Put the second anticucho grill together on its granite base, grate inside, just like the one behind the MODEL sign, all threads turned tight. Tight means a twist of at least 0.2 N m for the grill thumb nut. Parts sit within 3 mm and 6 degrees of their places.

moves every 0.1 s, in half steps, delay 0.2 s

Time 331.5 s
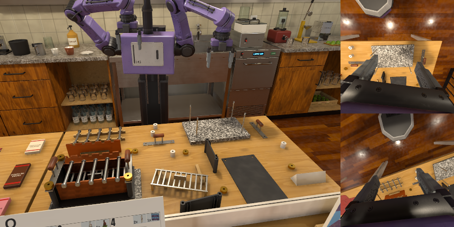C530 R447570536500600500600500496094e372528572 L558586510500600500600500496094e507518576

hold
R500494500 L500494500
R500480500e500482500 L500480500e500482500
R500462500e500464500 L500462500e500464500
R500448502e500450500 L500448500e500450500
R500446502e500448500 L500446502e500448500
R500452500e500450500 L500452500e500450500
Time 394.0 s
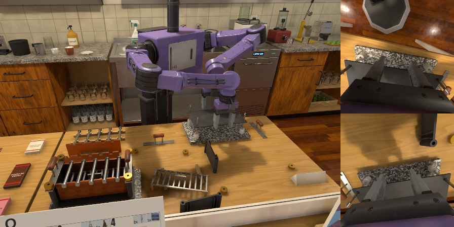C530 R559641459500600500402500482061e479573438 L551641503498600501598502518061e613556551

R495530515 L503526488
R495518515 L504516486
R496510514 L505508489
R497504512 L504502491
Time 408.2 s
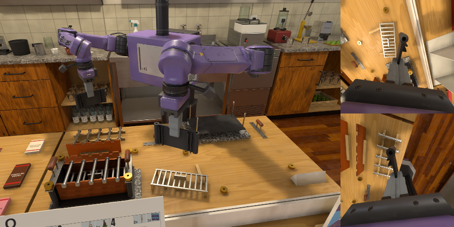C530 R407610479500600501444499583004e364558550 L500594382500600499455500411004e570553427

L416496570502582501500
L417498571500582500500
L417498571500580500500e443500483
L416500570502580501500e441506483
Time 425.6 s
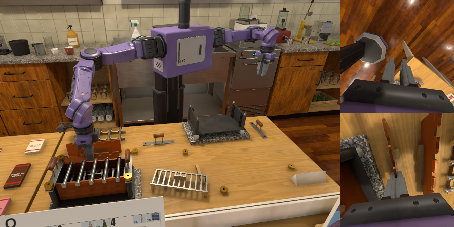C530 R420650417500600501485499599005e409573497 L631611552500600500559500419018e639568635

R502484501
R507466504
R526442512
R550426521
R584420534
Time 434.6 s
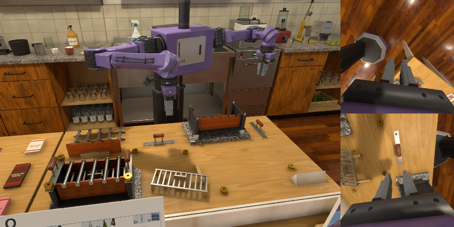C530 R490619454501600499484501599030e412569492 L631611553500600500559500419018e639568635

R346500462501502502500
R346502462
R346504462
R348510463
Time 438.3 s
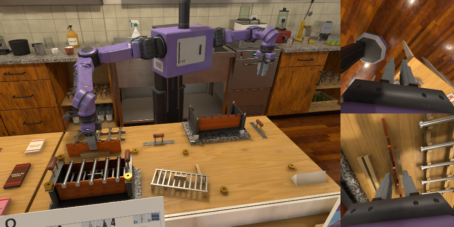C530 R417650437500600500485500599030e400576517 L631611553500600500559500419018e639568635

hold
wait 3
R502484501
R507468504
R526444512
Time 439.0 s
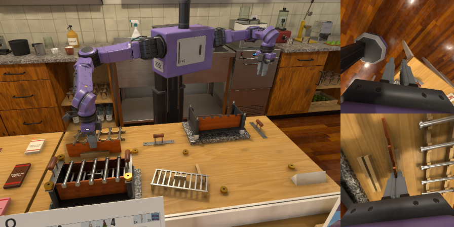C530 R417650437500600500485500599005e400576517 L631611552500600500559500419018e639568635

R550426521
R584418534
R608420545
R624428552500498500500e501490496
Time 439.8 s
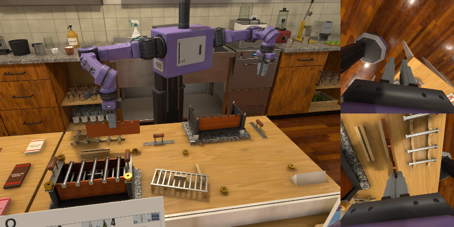C530 R444627447499600499485501599005e399574518 L631611553500600500559500419018e639568635

R634434555
R636438555501498498500
R637444558
R641454559
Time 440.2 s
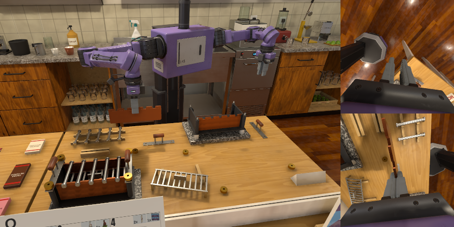C530 R467615457500600500485500599005e403572507 L631611552500600500559500420018e639568635

R643464560
R645474560500498500500
R645482560
R647490561
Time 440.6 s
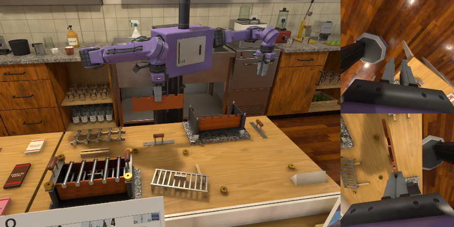C530 R492607467500600500484500599005e415567489 L631611552500600500559500419018e639568635

R647494561e633476411
R647498561
R648500563501498496500
R646502563
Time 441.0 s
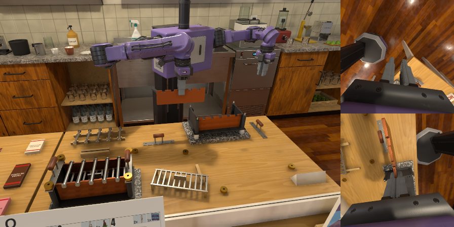C530 R514606476499600499483500599005e432562476 L631611552500600500559500419018e639568635

R643504561
R623516552
R597526540501498498500
R559532525
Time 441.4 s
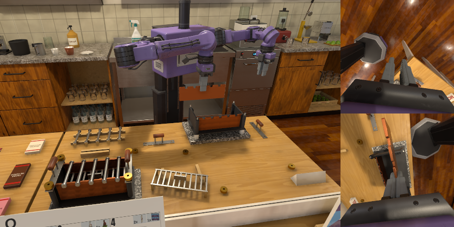C530 R540606487499600500483500598005e459560467 L631611552500600500559500419018e639568635

R530528513
R511518505
hold
hold
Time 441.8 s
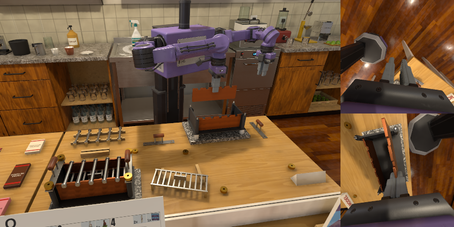C530 R553612493500600500482500598005e474562466 L631611553500600500559500419018e639568635

hold
R500504500
R500512500
R500524500
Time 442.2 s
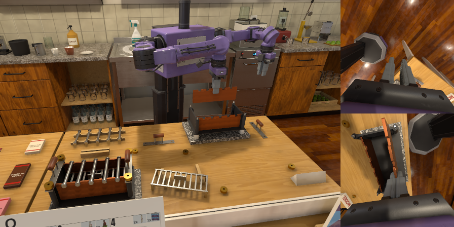C530 R553612493500600500482500598005e474563466 L631611553500600500559500419018e639568635

R500532500500502500500
R500532500
R501528498
R498520499
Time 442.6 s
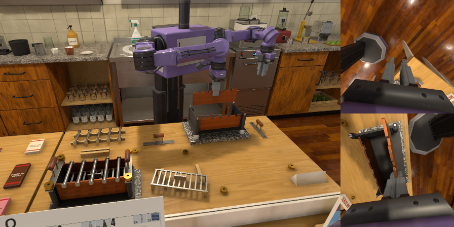C530 R554616493500600500482500598005e474564466 L631611553500600500559500419018e639568635

R498518499
R500514500
R500514500
R500510500
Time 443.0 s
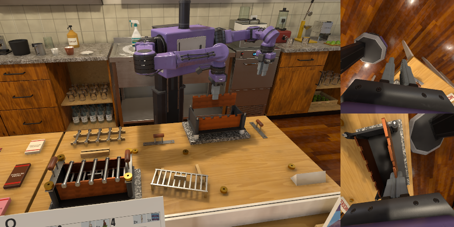C530 R553621492500600500483500598005e474567466 L631611553500600500559500419018e639568635

R499508502
hold
hold
hold
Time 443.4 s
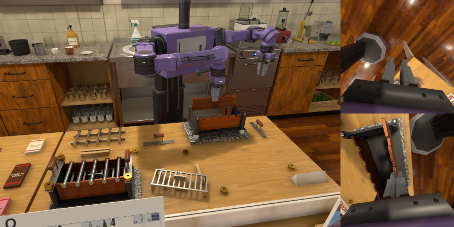C530 R554623492500600500483500598005e474568466 L631611552500600500559500419018e639568635

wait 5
R499508502
R499522502
R499544502
R500558500
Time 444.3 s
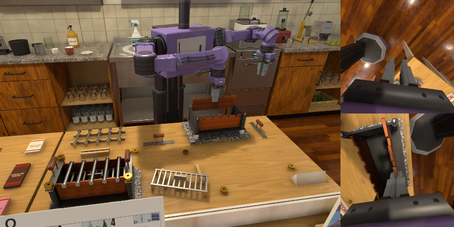C530 R553625493500600500482500598005e474569466 L631611553500600500559500419018e639568635

R500562500
R499554502
R499538502
R499520502
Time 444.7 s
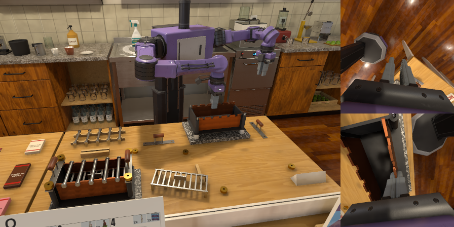C530 R554635493500600500482500598005e474574466 L631611552500600500559500419018e639568635

R499508502
hold
hold
R500502500500500500513
hold
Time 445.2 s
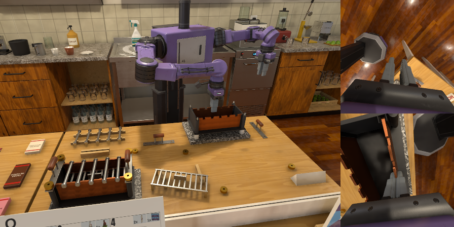C530 R554638493500600500483500598005e474575466 L631611552500600500559500419018e639568635

hold
R500500500
R498492499
R498478499
R496454493500494500512
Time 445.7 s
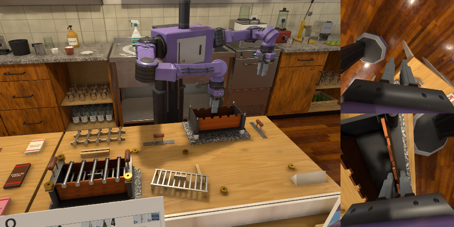C530 R554638493500600500482500598018e474575466 L631611553500600500559500419018e639568635

R490430478499482502500
R477422456498464506500
R464428429498446508500
R455448410497430510500
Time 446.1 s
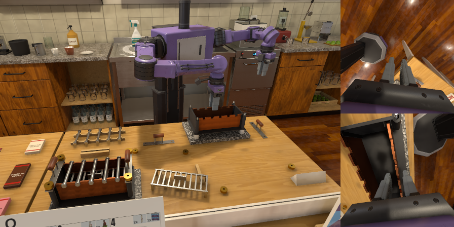C530 R553631491500600500479500598030e473571466 L631611553500600500559500419018e639568635

R450466398495422509500
R449480394493418509500
R450488392491416508500
R450494392491416508500
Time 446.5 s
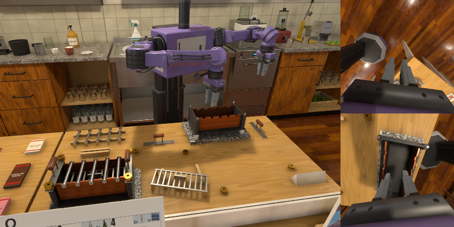C530 R545620475496600496438500579030e463560466 L631611553500600500559500419018e639568635

R452496393490416507500
R452498391490418506500
R452498391489418503500
R452500393489416501500
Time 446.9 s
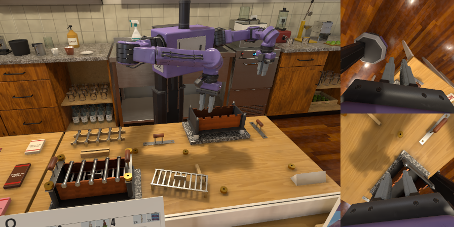C530 R536619456495599489407500538030e454557468 L631611553500600500559500419018e639568635

R453500393487416501500
R453500395488416499500
R455500394488416499500e457518513
R455500394488416497500
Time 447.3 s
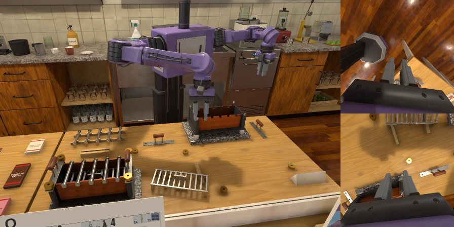C530 R528619436503598482401500487030e445557471 L631611553500600500559500419018e639568635

R457502396491416495500
R456506398491416493500
R456510398492418491500
R456520400492418491500
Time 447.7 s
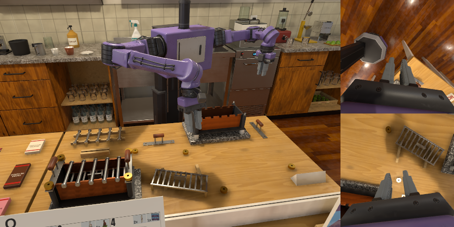C530 R521619420513597480416500445030e441560472 L631611553500600500559500419018e639568635

R458534401493418490500
R463550412494426490500
R468566429496440493500
R480564453497460495500
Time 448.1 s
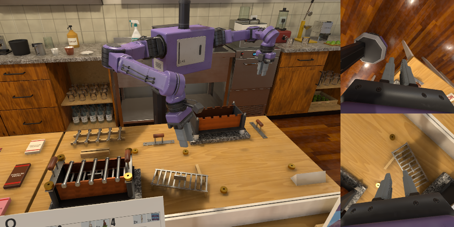C530 R512623400528595488459501409030e444564470 L631611553500600500559500419018e639568635

R490552476499478498500
R498530491
R500514500
hold
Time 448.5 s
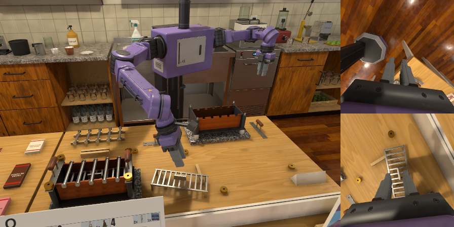C530 R508634391533594494482500402030e451569468 L631611552500600500559500419018e639568635

hold
hold
R500512500
R500524500
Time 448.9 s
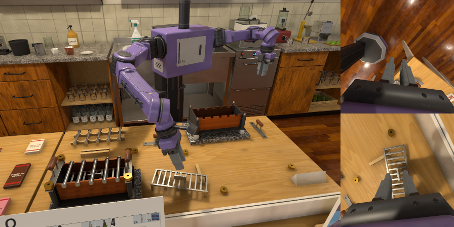C530 R508635391533594494482500402030e451570468 L631611553500600500559500419018e639568635

R502546501
R502562501498498499500
R501570502
R499564502
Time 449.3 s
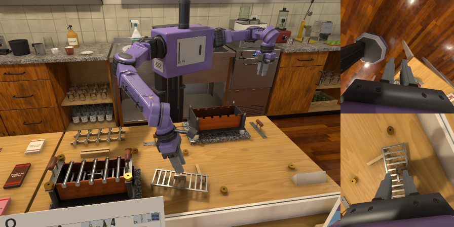C530 R508642391533594494482500402030e452572467 L631611553500600500559500419018e639568635

R501544502
R500526500
hold
R500504500
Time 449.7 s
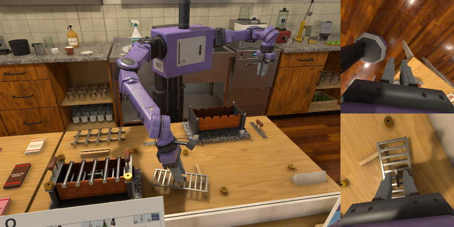C530 R508650392534594494483500401030e453576467 L631611552500600500559500419018e639568635

hold
R500502500500500500470
R500500500
hold
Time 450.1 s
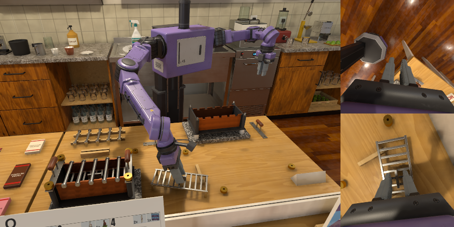C530 R508651392534594494483499401025e454577467 L631611553500600500559500419018e639568635

hold
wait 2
R501486502
R506468510
R517440530500498500500
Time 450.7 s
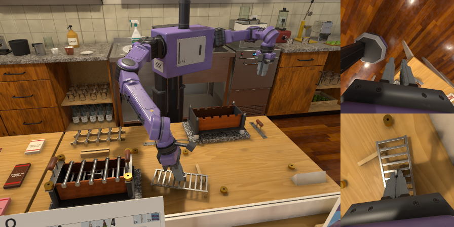C530 R508651392534594494483499401006e454577467 L631611552500600500559500419018e639568635

R527418551500494500500
R540406578501490498500
R549402597501488498500
R557404608501488498500
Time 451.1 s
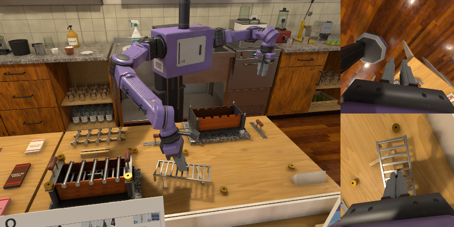C530 R512641397533594494485499401006e449572468 L631611552500600500559500419018e639568635

R557406612502488501500
R559410615502486501500
R561414615502486501500e483482510
R564424620501486498500e492482506
